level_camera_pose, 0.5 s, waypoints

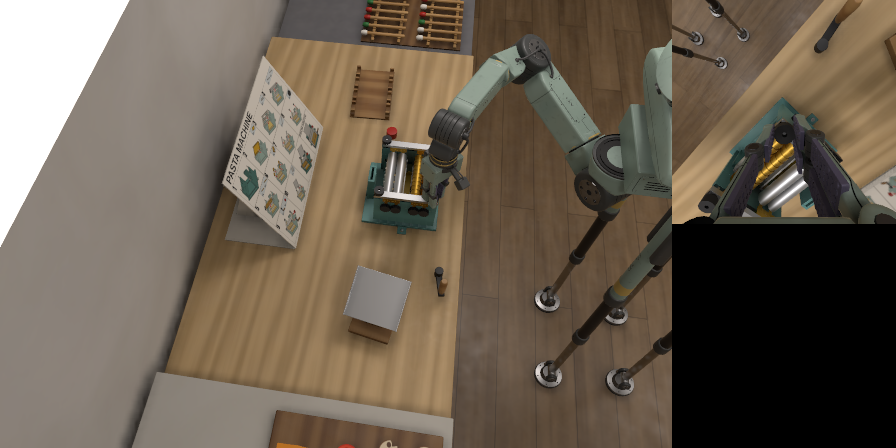R 218 1241 860, 0 100 0, -82 0 -57, 23. Base. Camera 1387, -2 85 53, 100 2 0
R555810465500600500418500443023 B500500500

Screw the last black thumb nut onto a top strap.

R554810465500600500417500556000
